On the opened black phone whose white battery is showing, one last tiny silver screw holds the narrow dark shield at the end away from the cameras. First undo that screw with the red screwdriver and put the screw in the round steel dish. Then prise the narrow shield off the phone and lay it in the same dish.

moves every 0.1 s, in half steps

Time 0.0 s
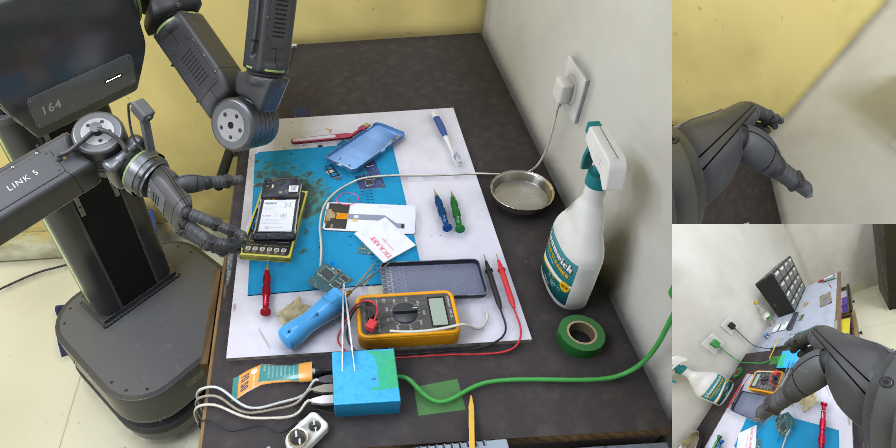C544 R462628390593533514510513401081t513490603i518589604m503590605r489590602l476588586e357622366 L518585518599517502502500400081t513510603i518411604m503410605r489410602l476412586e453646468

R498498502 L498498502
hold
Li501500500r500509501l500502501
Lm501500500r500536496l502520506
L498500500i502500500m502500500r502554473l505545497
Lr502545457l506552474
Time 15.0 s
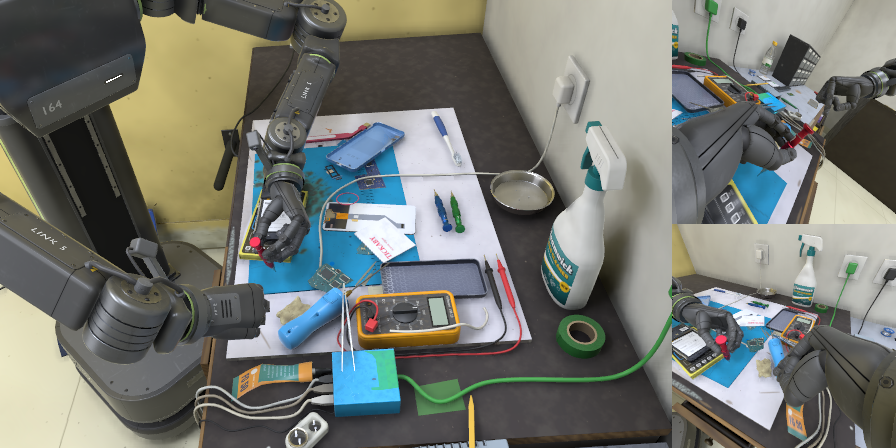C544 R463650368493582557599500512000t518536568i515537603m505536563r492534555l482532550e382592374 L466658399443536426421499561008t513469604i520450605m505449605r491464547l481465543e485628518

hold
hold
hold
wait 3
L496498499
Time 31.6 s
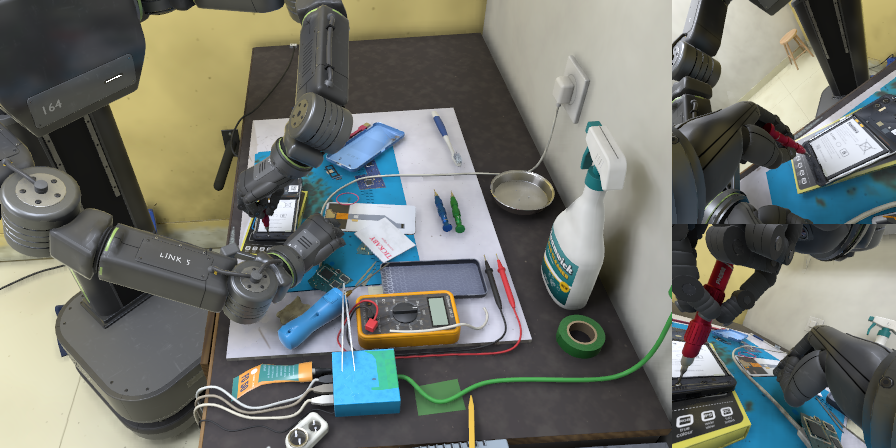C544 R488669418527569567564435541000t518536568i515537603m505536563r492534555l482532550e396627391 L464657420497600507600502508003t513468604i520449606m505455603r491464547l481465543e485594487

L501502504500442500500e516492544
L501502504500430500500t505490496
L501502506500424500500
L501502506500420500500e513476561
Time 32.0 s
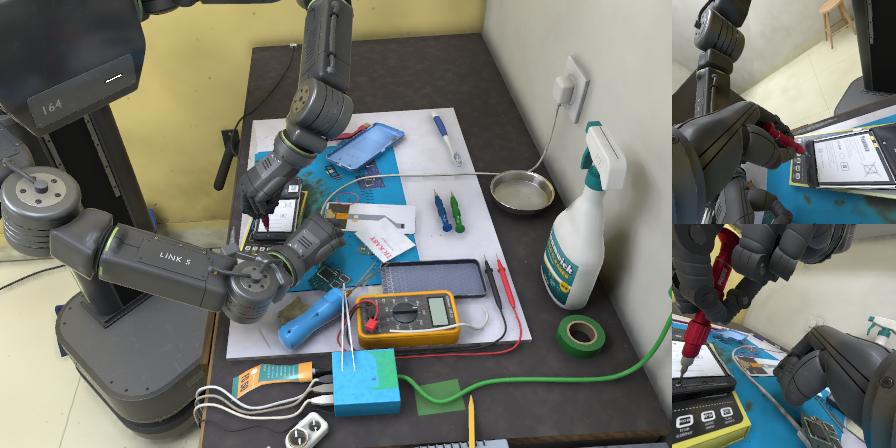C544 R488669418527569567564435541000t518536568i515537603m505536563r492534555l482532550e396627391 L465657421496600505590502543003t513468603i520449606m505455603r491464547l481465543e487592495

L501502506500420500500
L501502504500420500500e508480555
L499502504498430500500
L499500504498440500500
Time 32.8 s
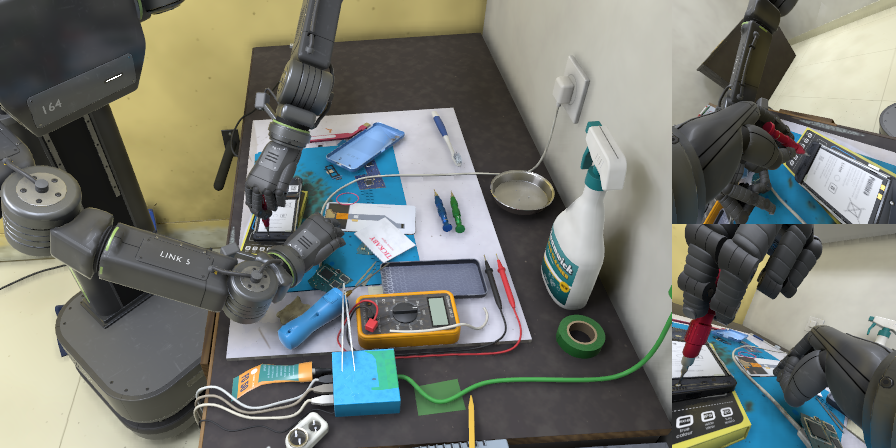C544 R488669418527569567564435541000t518536568i515537603m505536563r492534555l482532550e396627391 L465657422493600502552502585003t513468603i520449606m505455603r491464547l481465543e489585507

hold
hold
hold
L496502501500494500500
L496502503500484500500
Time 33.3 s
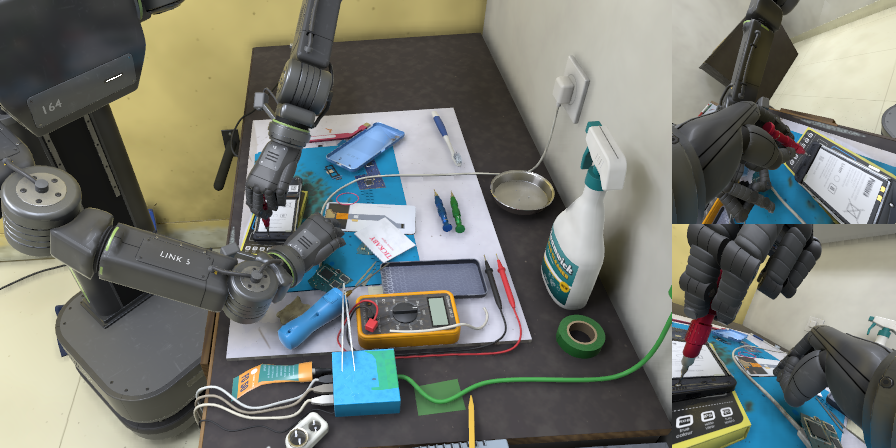C544 R488669418527569567564436541000t518536568i515537603m505536563r492534555l482532550e396627391 L465657422493600501550502586003t513468603i520449606m505455603r491464547l481465543e488585507

L496502503500470500500e497486505
L499502504502456500500t506490497e495476507
L499502504502442500500e490462502
L497502505502432500500e484450493
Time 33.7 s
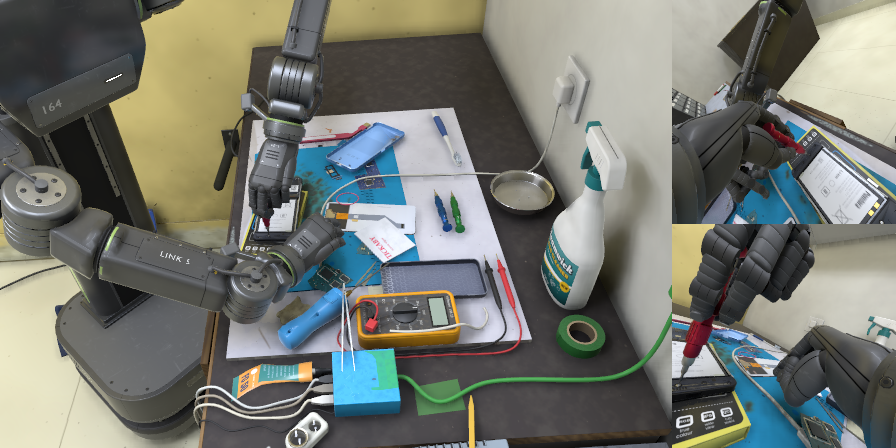C544 R488669418527569567564436541000t518536568i515537603m505536563r492534555l482532550e396627391 L465657422493600501528501596003t513468604i520449606m505455603r491464547l481465543e488581509

L493502505500426500500e494482503
L491502506500424500500e509530517
L494502503498420500500e518560521
L498500502496418499500
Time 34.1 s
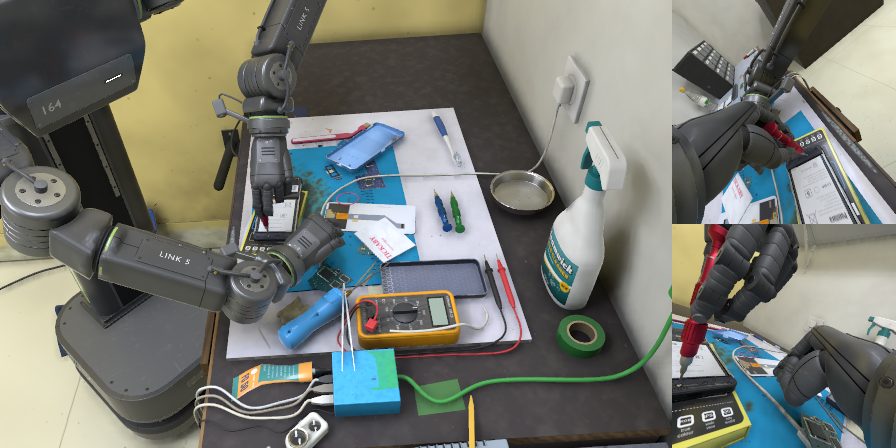C544 R488669418527569567564436541000t518536568i515537603m505536563r492534555l482532550e396627391 L464658423493600499488500599003t513468604i520449606m505455603r491464547l481465543e488581510

L500500502496416499500
L496500501498418498500
L496500501498426498500e499516460
L494500501500438498500
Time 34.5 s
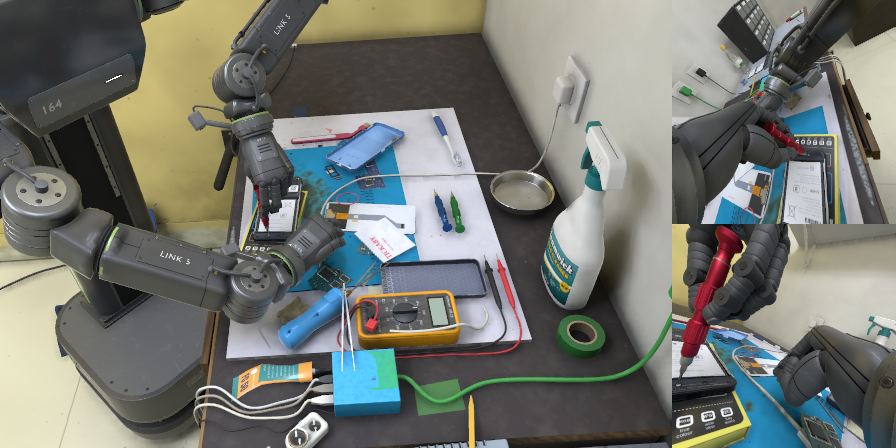C544 R488669418526569567564436541000t518536568i515537603m505536563r492534555l482532550e396627391 L464657423495600495448502585003t513468604i520449606m505455603r491464547l481465543e489587508

L496500501500454498500
L496502501500468500500
L496502501500480500500
L496502503500490500500
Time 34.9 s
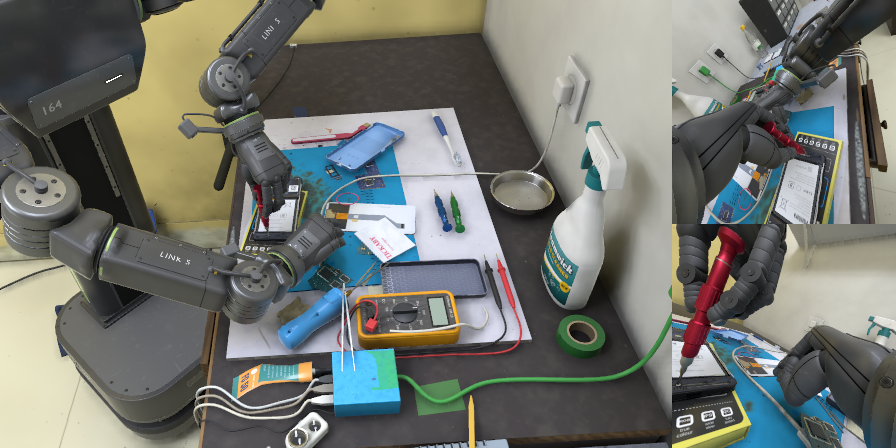C544 R488669418527569567564436541000t518536568i515537603m505536563r492534555l482532550e396627391 L464657423496600494434502575003t513468604i520449606m505455603r491464547l481465543e488588504

hold
hold
hold
L498502500500492500500
L498502500500484500500
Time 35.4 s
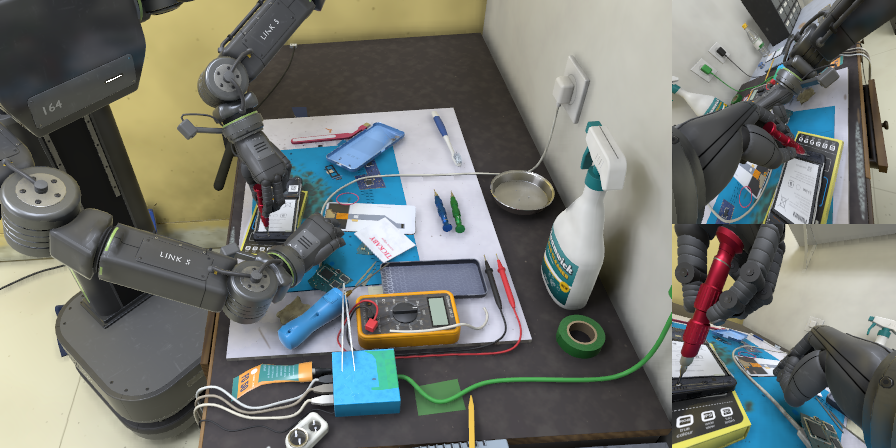C544 R488669418527569567564436541000t518536568i515537603m505536563r492534555l482532550e396627391 L464657423496600494433502574003t513468604i520449606m505455603r491464547l481465543e488588503

L496502501500470500500e495496470
L494502501502456500500e484478446
L494502501502442500500e472454426
L492502501502430500500e457434408
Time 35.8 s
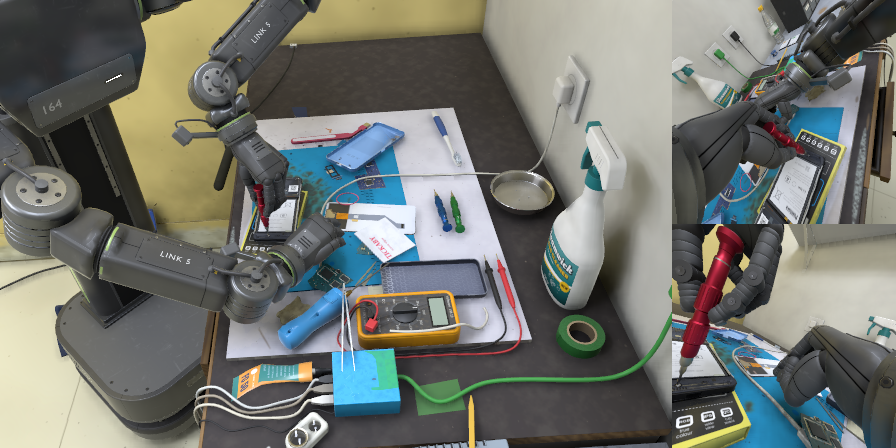C544 R488669418527569567564436541000t518536568i515537603m505536563r492534555l482532550e396627391 L464657423497600493419502559003t513468604i520449606m505455603r491464547l481465543e487585497

L494500501500422500500e443428401
L494500501500420498500e433426400
L496500501502418498500e425430402
L496502501502418498500e418436407
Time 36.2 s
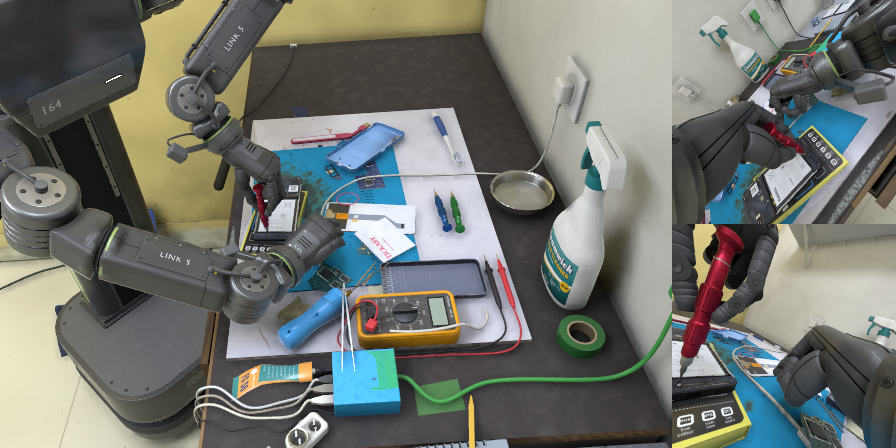C544 R488669418526569567564435541000t518536568i515537603m505536563r492534555l482532550e396627391 L463657423500600493402501521003t513468604i520449606m505455603r491464547l481465543e478573483

L496500501502418500500e417446416
L494500499502420500500e421460425
L494500499500428500500e432472437
L496502499500438500500e442482450
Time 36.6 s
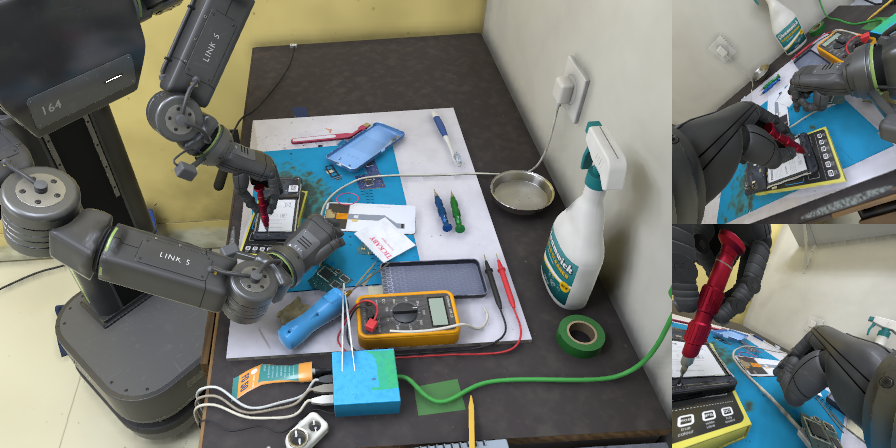C544 R488669418527569567564435541000t518536568i515537603m505536563r492534555l482532550e396627391 L463657423503600494402501479003t513468604i520449606m505455603r491464547l481465543e466566471

L496502499500454498500
L498502500500468500500e469494473
L498500500
L498500500500492500500
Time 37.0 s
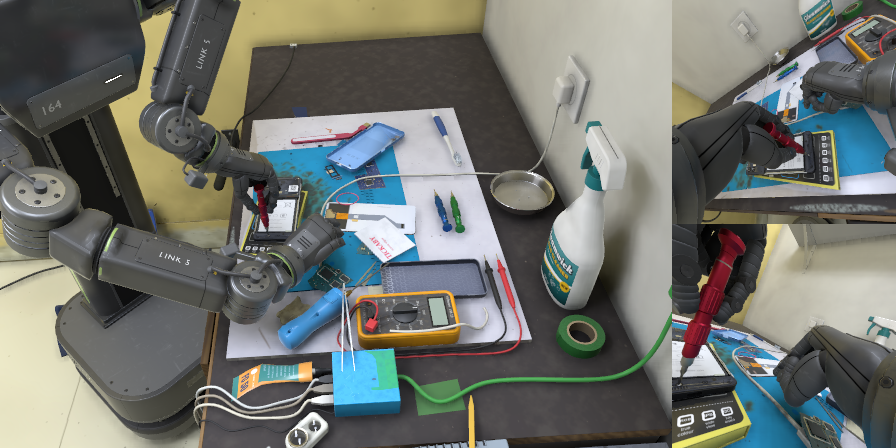C544 R488669418527569567564435541000t518536568i515537603m505536563r492534555l482532550e396627391 L462657423504600494409501459004t513468604i520449606m505455603r491464547l481465543e460563466

hold
L498502502
hold
hold
L498498502
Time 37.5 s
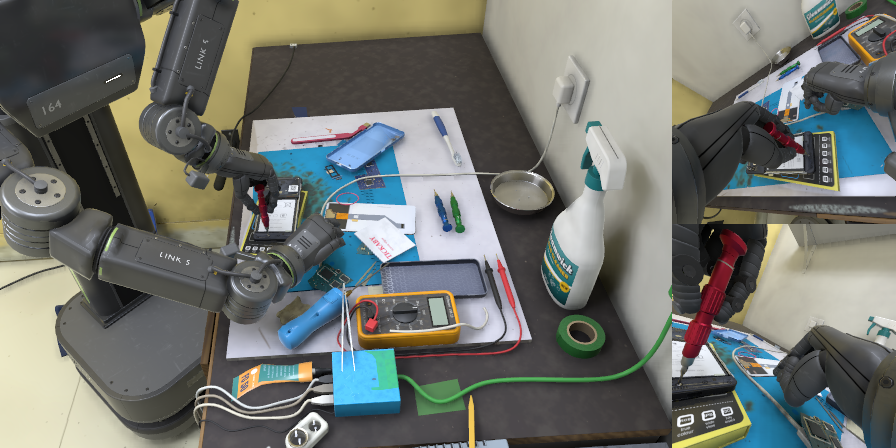C544 R488669418527569567564435541000t518536568i515537603m505536563r492534555l482532550e396627391 L463657423505600494409502458004t513468604i520449606m505455603r491464547l481465543e459563466

L498492502500502500500
L498488502500514500500
L498488502500530500500
L501490504500556500500
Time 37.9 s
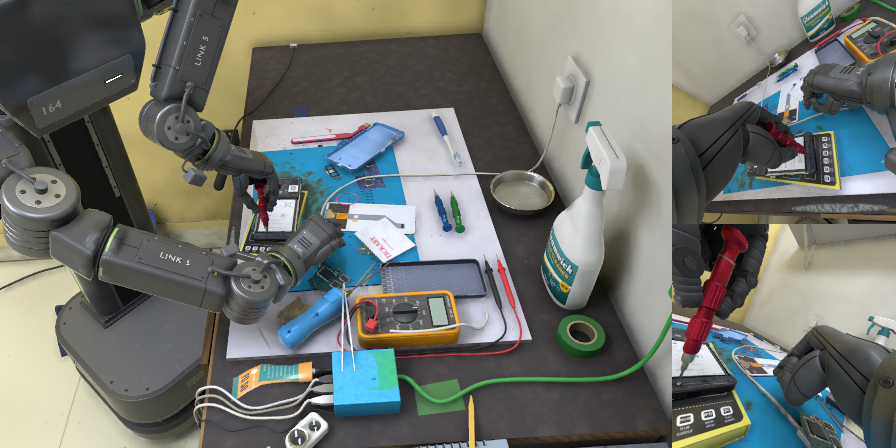C544 R488669418527569567564435541000t518536568i515537603m505536563r492534555l482532550e396627391 L463656423504600494407502463004t515469604i520449606m505455603r491464547l481465543e459562467

L503494506500580500500e537490548
L505496505500608500500e569508575
L505498503500628500500e594526605
L504498501500642500500e616558635
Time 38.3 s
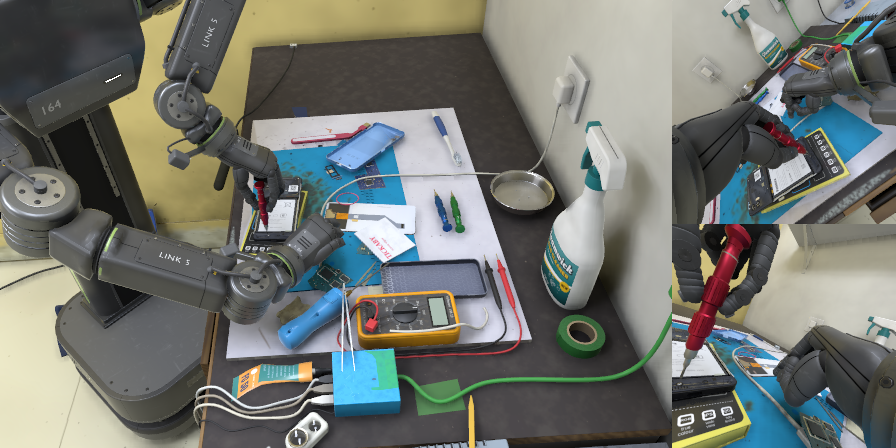C544 R488669418527569567564435541000t518536568i515537603m505536563r492534555l482532550e396627391 L463656423501600494401501514004t515469604i520449606m505455603r491464547l481465543e468561477

L502500502498648500500e621588659
L504498501498650500500e608608669
L506498501498648500500e585610661
L508498501498638498500e549578621
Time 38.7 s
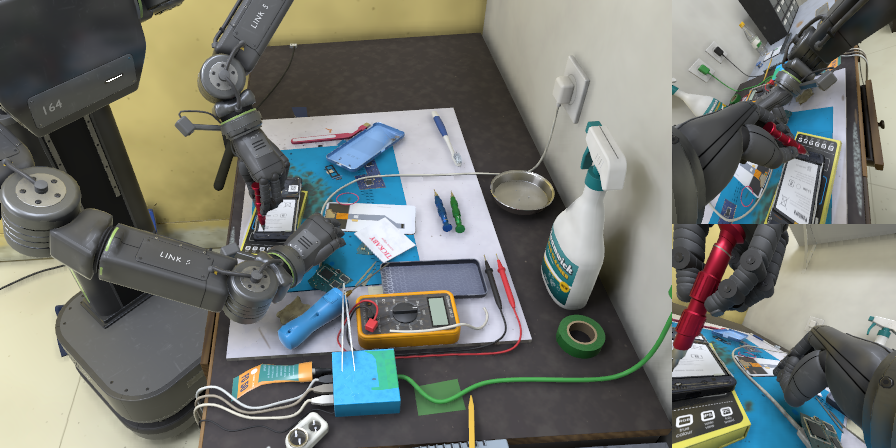C544 R488669418527569567564436541000t518536568i515537603m505536563r492534555l482532550e396627391 L463656423495600497441499581004t515469604i520449606m505455603r491464547l481465543e485575501

L508498499496626501500e519528572
L505498495496612501500e498488525
L504494491494600501500e502504510
L504494487494592501500t502489496i498511496e514554510
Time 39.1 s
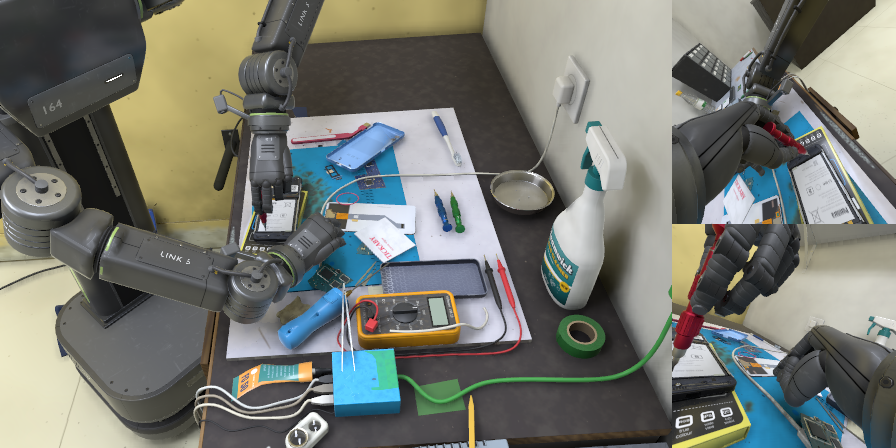C544 R488669418527569567564436541000t518536568i515537603m505536563r492534555l482532550e396627391 L464656423494600501503499600004t515469604i520449606m505455603r491464547l481465543e487578510

L504494489494590501500e522596508
L501498494498606500500e519606490
L497498496498624502500
L493496493498640502500
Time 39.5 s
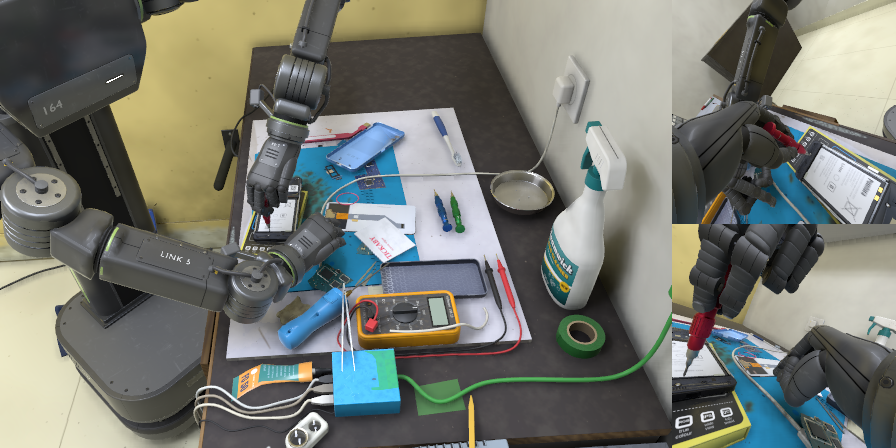C544 R488669418526569567564436541000t518536568i515537603m505536563r492534555l482532550e396627391 L466656422495600504554499584004t515469604i520449606m505455603r491464547l481465543e490592509

L488494492497648505500e486560393
L489496494497638505500e477530384
L489496496499618504500e470496392
L491498498500588502500e469476410
